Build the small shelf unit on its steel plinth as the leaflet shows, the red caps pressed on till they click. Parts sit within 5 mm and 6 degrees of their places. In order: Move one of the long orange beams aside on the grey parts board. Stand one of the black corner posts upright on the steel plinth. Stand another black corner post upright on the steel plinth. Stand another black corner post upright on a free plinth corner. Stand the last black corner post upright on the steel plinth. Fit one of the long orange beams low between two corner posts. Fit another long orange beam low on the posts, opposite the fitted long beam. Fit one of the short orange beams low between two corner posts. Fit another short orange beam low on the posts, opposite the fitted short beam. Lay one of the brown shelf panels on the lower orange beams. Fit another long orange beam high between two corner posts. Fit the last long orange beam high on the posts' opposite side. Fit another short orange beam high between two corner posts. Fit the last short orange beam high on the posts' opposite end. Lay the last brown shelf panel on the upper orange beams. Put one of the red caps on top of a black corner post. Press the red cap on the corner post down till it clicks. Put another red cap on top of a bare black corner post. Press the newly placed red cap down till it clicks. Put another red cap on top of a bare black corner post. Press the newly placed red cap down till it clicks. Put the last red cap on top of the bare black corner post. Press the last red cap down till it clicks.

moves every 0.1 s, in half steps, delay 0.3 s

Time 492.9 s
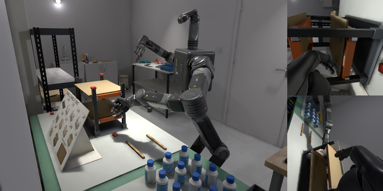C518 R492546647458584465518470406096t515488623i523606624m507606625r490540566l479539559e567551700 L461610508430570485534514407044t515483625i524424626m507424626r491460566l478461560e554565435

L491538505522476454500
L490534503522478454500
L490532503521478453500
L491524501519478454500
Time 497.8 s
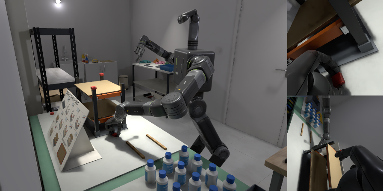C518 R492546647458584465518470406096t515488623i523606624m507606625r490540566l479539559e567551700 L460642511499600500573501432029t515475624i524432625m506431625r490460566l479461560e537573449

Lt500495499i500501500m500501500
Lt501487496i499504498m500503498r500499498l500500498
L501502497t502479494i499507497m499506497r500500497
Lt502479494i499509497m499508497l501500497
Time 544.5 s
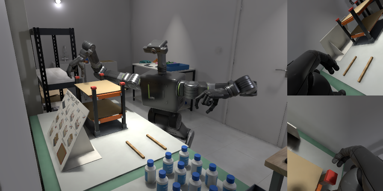C518 R386567581499600501412500452060t515509624i524585625m507584625r490541565l478540558e415574647 L576587475457590503590543493044t515483624i524424626m507424625r490460566l479461559e660577528

R501464497498500501500
R500458500492500507500
R500450500487500513500
R501442502481500516500
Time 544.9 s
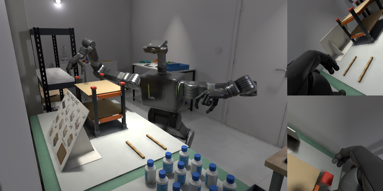C518 R386561581499600501412500452060t515509624i524585625m507584625r491541566l479539559e414571645 L576587475457590503590543493044t515483624i524424626m507424625r490460566l479461559e660577528

R502436503478500518500
R502432503477500521500
R501432502477500521500
R503436501479500520500
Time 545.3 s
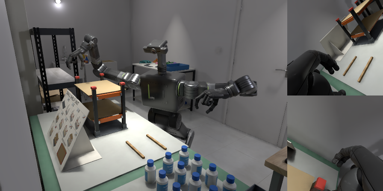C518 R386551581491599490413487453060t515509624i524585625m507584625r491541566l479539559e414568644 L576587475457590503590543493044t515483624i524424626m507424625r490460566l479461559e660577528

R503448501481500516500
R500470500489500509500
hold
hold
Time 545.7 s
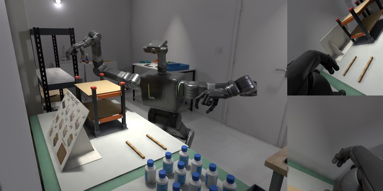C518 R387537582477594475416468456060t515509624i524585625m507584625r491541566l479539559e415566645 L576587475457590503590543493044t515483624i524424626m507424625r490460566l479461559e660577528

hold
hold
hold
hold
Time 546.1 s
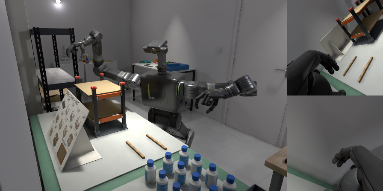C518 R387535582475593472417465457060t515509624i524585625m507584625r491541566l479539559e415566645 L576587475457590503590543493044t515483624i524424626m507424625r490460566l479461559e660577528

hold
hold
hold
hold
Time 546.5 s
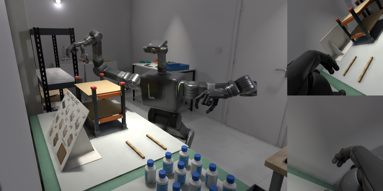C518 R387535582475593472417465457060t515509624i524585625m507584625r491541566l479539559e415566645 L576587475457590503590543493044t515483624i524424626m507424625r490460566l479461559e660577528

hold
hold
hold
hold
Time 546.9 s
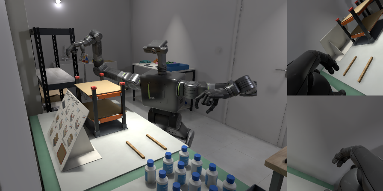C518 R387535582475593472417465457060t515509624i524585625m507584625r491541566l479539559e415566645 L576587475457590503590543493044t515483624i524424626m507424625r490460566l479461559e660577528

done
